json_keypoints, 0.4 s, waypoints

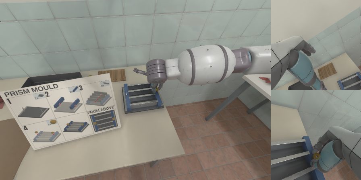R 620 -232 74, 0 1 -100, 71 -70 -1, 18, tips 22 38 153, 31 75 154, 5 77 155. L 665 -72 588, 0 0 -100, -100 0 0, 119, tips 22 14 152, 30 -130 154, 6 -130 154. Base. Head -11 49. Camera 203 -16 575, 65 -13 -75, -20 -98 0
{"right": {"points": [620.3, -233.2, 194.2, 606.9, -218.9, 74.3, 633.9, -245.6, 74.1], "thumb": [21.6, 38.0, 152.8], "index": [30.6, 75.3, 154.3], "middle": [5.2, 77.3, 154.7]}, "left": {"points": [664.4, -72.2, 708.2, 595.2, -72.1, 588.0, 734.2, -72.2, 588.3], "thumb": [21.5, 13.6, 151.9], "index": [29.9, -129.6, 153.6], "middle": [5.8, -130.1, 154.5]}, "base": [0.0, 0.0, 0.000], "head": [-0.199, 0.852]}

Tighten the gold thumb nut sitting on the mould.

{"right": {"points": [621.4, -232.3, 194.1, 613.0, -223.1, 74.1, 627.9, -241.0, 74.0], "thumb": [25.2, 63.9, 143.9], "index": [29.4, 60.9, 148.8], "middle": [6.2, 67.2, 149.6]}, "left": {"points": [664.0, -72.0, 708.4, 594.8, -72.0, 588.2, 733.8, -72.1, 588.5]}, "base": [0.1, 0.0, 0.000], "head": [-0.198, 0.853]}
